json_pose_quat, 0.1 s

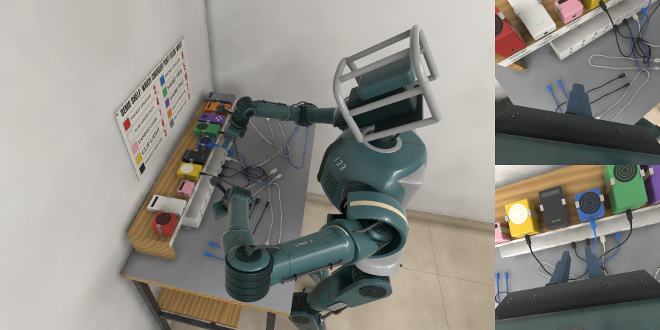R 534 -247 200, 42 -2 -91, -1 -100 1, 28. L 449 80 193, 36 -36 -86, -72 -69 -1, 0. Base. Camera 218 692 1060, 17 -69 -71, -97 -23 -1
{"right": {"position": [0.534, -0.247, 0.200], "rotation": [0.006, 0.977, -0.006, 0.215], "gripper": 0.028}, "left": {"position": [0.449, 0.080, 0.193], "rotation": [0.100, 0.887, -0.380, 0.243], "gripper": 0.000}, "base": [0.000, 0.000, 0.000]}

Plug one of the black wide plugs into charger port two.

{"right": {"position": [0.534, -0.246, 0.200]}, "left": {"position": [0.431, 0.026, 0.173], "rotation": [0.123, 0.850, -0.457, 0.231]}}
